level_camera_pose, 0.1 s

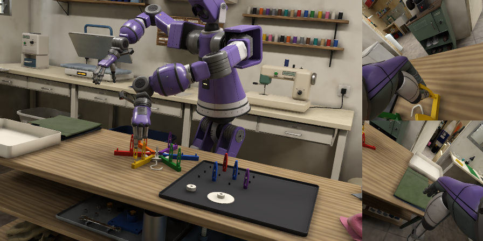R -360 267 1964, 0 100 0, -56 0 -83, 96, tips 15 -12 123, 21 106 124, 4 106 125, -13 107 122. L -127 398 1330, -1 100 -5, -13 4 99, 0, tips 15 -36 124, 16 -57 125, 7 -44 64, -10 -37 59. Base. Camera 489, 2 22 98, 100 -9 0
R410567741500600500444500417096t500500500i500500500m500500500r500500500 L468599583499600495487504599000t500500500i500500500m500500500r500500500 B500500500

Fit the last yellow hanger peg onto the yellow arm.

L468600583499600495487504599000t504471486i506530484
